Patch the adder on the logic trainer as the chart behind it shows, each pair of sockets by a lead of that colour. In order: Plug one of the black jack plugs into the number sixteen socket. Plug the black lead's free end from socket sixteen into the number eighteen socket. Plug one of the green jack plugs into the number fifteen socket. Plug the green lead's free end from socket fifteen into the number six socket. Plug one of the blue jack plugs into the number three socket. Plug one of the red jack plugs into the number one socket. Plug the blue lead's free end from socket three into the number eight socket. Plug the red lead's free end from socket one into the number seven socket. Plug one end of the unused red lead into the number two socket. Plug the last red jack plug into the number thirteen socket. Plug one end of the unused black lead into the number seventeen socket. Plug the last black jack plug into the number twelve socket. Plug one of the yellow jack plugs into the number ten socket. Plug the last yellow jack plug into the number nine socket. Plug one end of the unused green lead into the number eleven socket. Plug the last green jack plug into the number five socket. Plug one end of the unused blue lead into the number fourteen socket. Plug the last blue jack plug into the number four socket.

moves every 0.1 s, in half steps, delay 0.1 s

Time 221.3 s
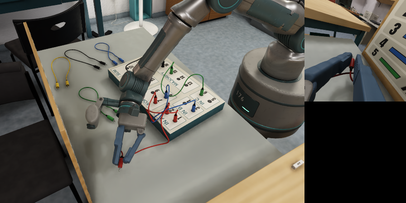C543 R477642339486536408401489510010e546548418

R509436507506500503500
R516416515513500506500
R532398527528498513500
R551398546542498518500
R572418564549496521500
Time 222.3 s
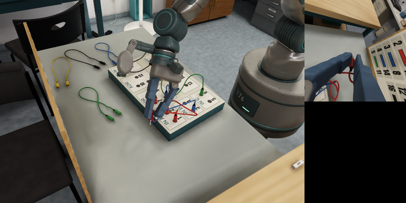C543 R501614360478573435406468495010e583505428

R592504608554488510500
R581504617554488509500
R568504626554486505500
R558504631552486504500
R550504638554486501500
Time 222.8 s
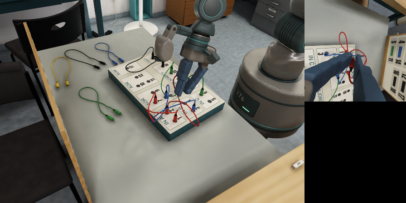C543 R522615387475592468411466471010e606494435

R545506640555486500500
R543516639555486500500
R540532630555486498500
R529562598550488495500
R518584561545490494500
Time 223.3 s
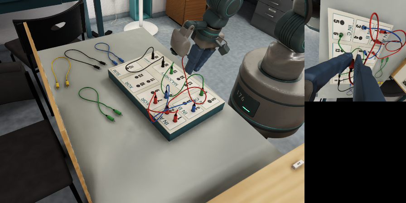C543 R534619420476597507416483448009e615492440

R507588526529492495500
R504574508513496499500
R505550503
R505532503500500500500
R502514501
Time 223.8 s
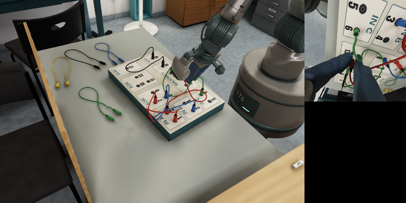C543 R536638428478594526419497442009e598497432

hold
hold
hold
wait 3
R500502503507500507500
R499508504512500514500
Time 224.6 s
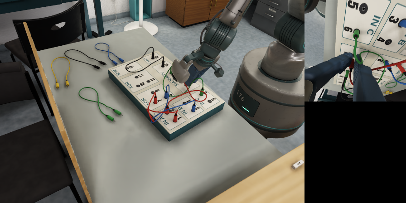C543 R536640428478594526419498442009e596498431

R500510503511500513500
R502510501
R502512501
R502514501
R502510501
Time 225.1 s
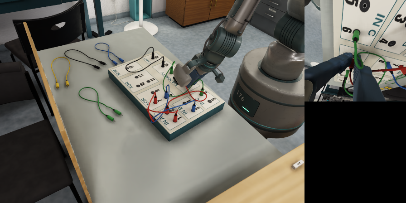C543 R536642428472591532419496442009e594500427

hold
hold
hold
R500500500500500500510
R498498499500500500507
hold
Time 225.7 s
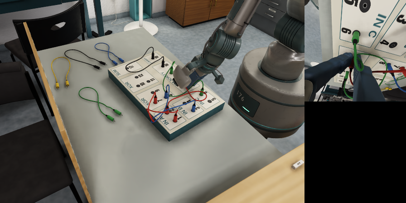C543 R536643428472590532419496442009e593500427

R500496500497500498500
R502494504487500491500
R500492507475500483500
R499490512469500478500
R498490510466500479500
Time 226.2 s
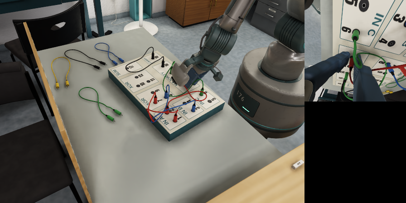C543 R535643428476593527419496442016e594499431

R498492506473500483500
R499496504481500489500
hold
R502496501497500498500
hold
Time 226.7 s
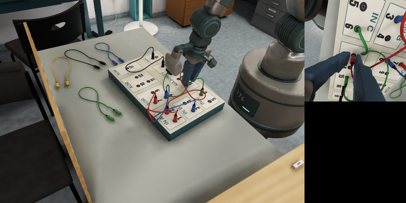C543 R534642430489599506418494443016e593498438

R503498499500500500484
hold
hold
hold
hold
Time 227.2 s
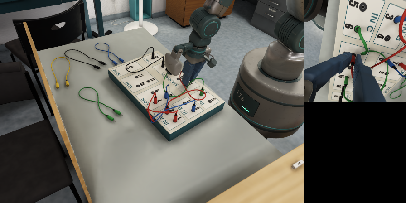C543 R534642430490599505418494443010e593498438

hold
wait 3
R503500499506500502500
R503500499510500502500
R504500498509500504500
R503504500
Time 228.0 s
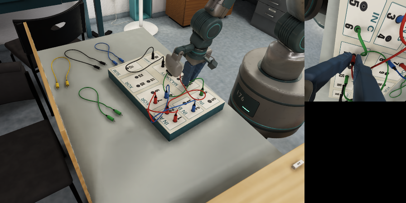C543 R534642430488599510418496443010e593498437

R503508500
R503512500
R503514500
R503516500
R502520501498500499500
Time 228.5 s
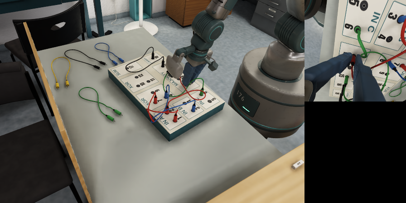C543 R534642430487599511418496443010e593499436

R502522501
hold
hold
R503504500
R503496500
hold
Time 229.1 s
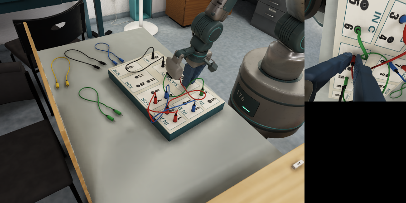C543 R534643430488599511418496443010e592499436

R503494500
hold
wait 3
R502492501
hold
hold
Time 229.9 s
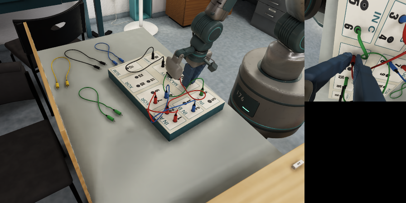C543 R535643430488599510418496443010e592499436

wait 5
R502490501
hold
hold
hold
hold
R500496500500500500510
R500498497500500500508
R500496497
R500488497
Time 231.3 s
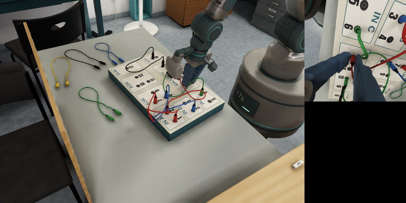C543 R534643430488599510418496443020e592499436

R502468497
R505444493
R505414486498498496500
R498396474496496492500
R482404446490490483500
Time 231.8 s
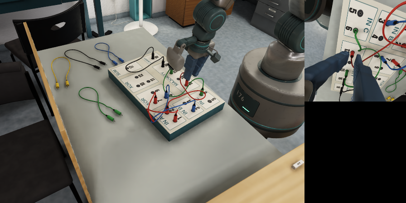C543 R535631428489599509418496442018e600496438

R465428418483486476500
R452452397478484469500
R449464391478484470500
R449470387476484472500
R449472386474484475500
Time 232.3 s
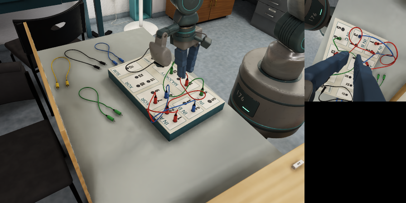C543 R525615406510599495426504433018e596498435

R448472386472486474500
R448472387473486473500
R447472387472486474500
R449474389473486476500
R457478405476488481500
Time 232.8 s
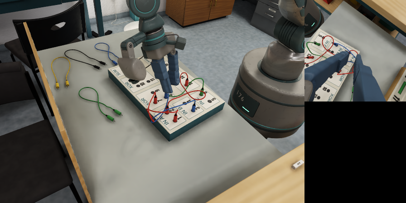C543 R513609381531593478435504424018e575511425

R466482424480492485500
R478486449
R486492468
R494496485
hold
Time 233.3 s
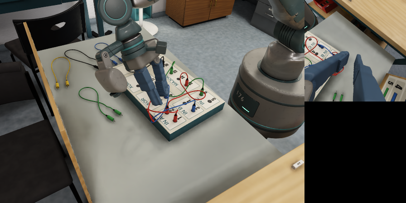C543 R505605363542586469441500419018e563524418

hold
hold
hold
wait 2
B500496500
B501489500
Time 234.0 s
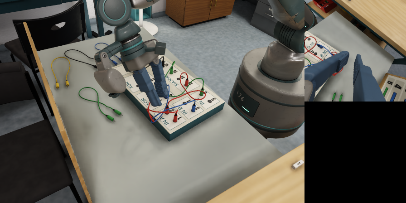C543 R504605363542585469440500420018e563525418

B502479500
B504471500
B504463500
B505455499
B505448499
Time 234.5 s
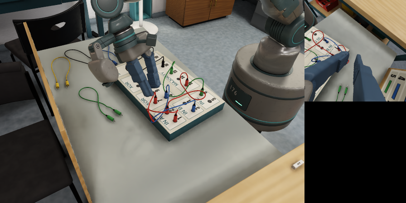C543 R498605374542585469440500420018e558525427

B507442499
B507436500
B508431500
B508428499
B508425499
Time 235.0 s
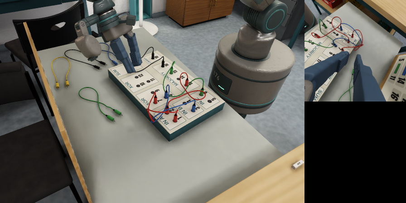C543 R483605402542585469440500420018e544525454

B508423499
B508422499
B508423499
B508425499
B508427500
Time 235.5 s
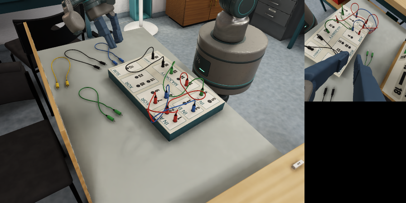C543 R465605437542585469440500420018e526525488

B508430499
B507434499
B507440499
B506446500
B505453500
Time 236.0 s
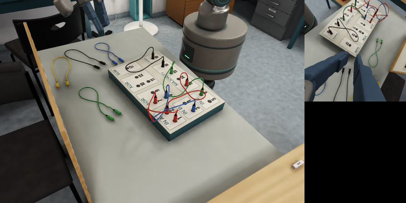C543 R449605466541585468440500420018e510525518

B504461500
B504469500
B503477500
B501485500
hold
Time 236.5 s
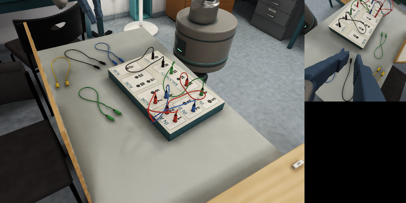C543 R442605481542585468440500420018e501524535

hold
hold
hold
hold
R501500502
R503512500
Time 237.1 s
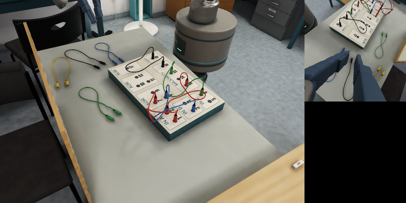C543 R441605482541585469440500420018e500525536

R504528499499500498500
R508550497490498490500
R508568494480494477500
R510588493469492466500
R511596492462490461500
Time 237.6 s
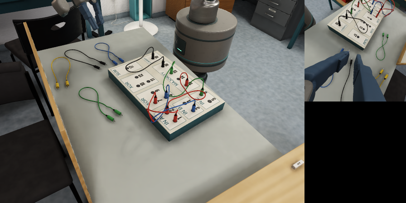C543 R442612481545582466440499420018e495530536

R512600492457490459500
R509596492457492459500
R505586493464494465500
R503568492474496475500
R501544493486498487500
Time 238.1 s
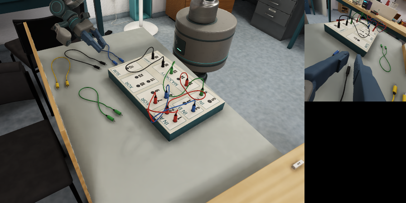C543 R444639479573545448446491416018e478564537

R503530497
R502512499
hold
R502498499
hold
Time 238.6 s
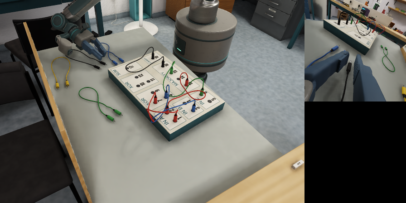C543 R444646478576537446446488416018e475576537

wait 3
R501506502
R501516502
R501528502499500498500
R502530499
R502524499499500498500
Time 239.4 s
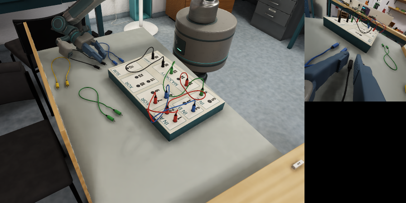C543 R443650478576537446446489416018e475579536

R502514499
hold
hold
hold
R502504499500500500482
hold
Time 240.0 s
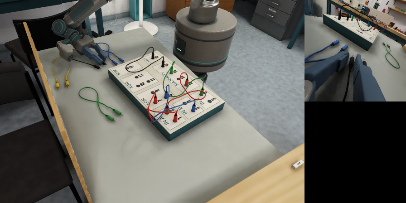C543 R443653478576536446446489416018e474584536

hold
R502502499
hold
R502498499
R502492499
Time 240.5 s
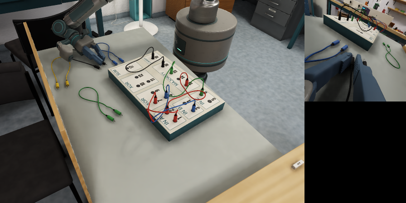C543 R443653478577536446446489416010e474585536

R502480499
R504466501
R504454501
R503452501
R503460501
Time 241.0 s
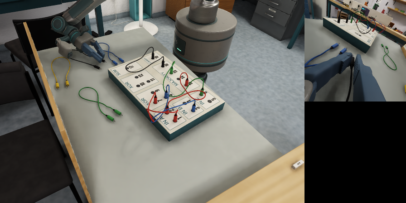C543 R443648478576536446446489416010e475579536

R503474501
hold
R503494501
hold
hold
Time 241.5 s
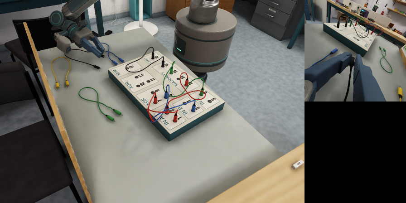C543 R443642478576536446446489416012e475575537

hold
R502492499504500505500
R503484501508500512500
R501472502517502524500
R501466504525502535500
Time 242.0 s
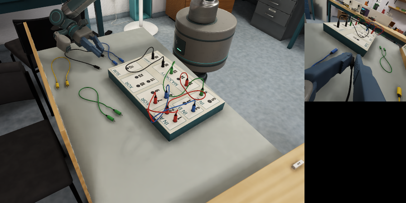C543 R443641478575540447447490416010e476571536

R503454501533502545500
R507446497538500551500
R514438491540502554500
R523434484540502556500
R543436470538504554500
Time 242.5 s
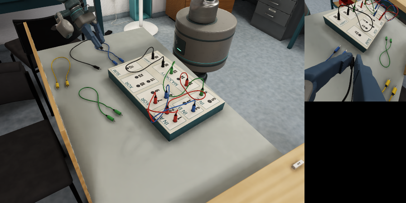C543 R444631477552576462448493415010e490539533

R563446453539504554500
R583466440540506553500
R590486432539506554500
R589508435536506555500
R578526443534506554500
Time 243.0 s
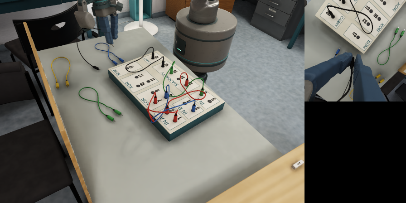C543 R458620467515598488446497416010e521513524

R557542459534506552500
R534550472528504546500
R519556485520502533500
R514554493510502518500
R509542499505502507500
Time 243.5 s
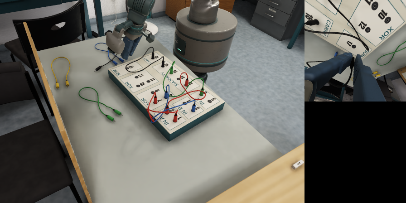C543 R473631455471594517444497417010e535515509

R507526500
R503510500
hold
R501498502
hold
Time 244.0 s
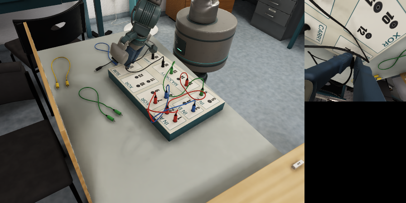C543 R475638454468593519443497418010e535518505

hold
hold
hold
hold
hold
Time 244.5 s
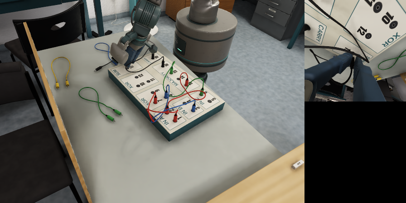C543 R475638454468593519443497418010e535518505

R501496504
hold
hold
R500498503
hold
hold
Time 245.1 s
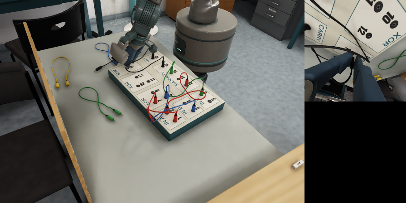C543 R475638454468593519443497418010e535518505

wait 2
R502498503498500501500
R502500503495500503500
R503502505495500506500
R503502505495500506500
hold
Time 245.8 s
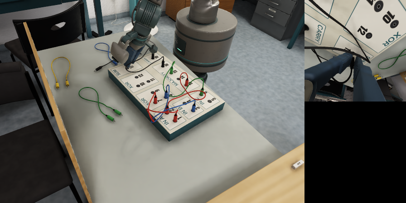C543 R475639454466593517443494418010e535517506

R502500503497500502500
R502502503
R502506503
R501508502
R501510502
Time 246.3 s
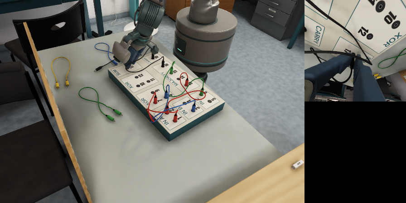C543 R475640455464592515443491418010e536517506

R501510502
R501512502
R500514503
R500514503
R500516503
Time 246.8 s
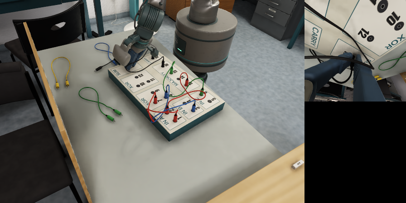C543 R475642455464592515443491418010e535518505

R500518503
hold
R501514502
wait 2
R502504503
R502496503
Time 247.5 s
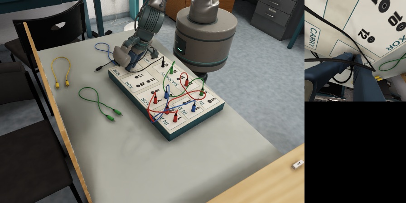C543 R475644455463592516443491418009e535519504

R502494503
hold
hold
hold
hold
R500498500500500500510
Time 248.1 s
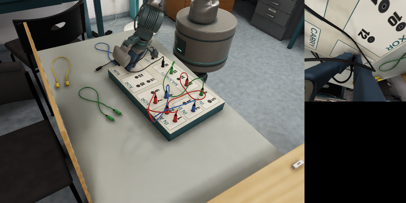C543 R475644455464592515443491418010e535518504

R500498500500500500508
R499496498
R502488499
R510466497
R518440494497502500500
R516414495485508496500
